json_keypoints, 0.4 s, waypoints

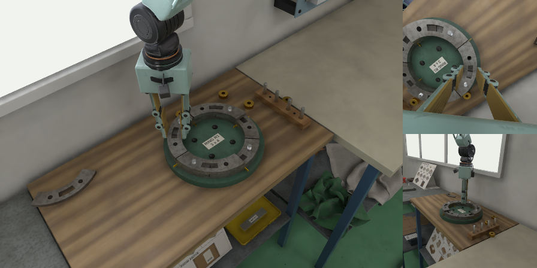R 217 -786 889, 0 0 -100, 69 -73 0, 41. Base. Camera 554 -224 1585, -41 -53 -74, -76 65 -5
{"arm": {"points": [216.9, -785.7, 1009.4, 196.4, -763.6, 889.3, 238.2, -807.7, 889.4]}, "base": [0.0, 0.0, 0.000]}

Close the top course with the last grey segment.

{"arm": {"points": [217.1, -785.9, 1009.3, 189.6, -756.5, 889.3, 245.5, -814.5, 889.3]}, "base": [-0.5, 0.0, 0.000]}
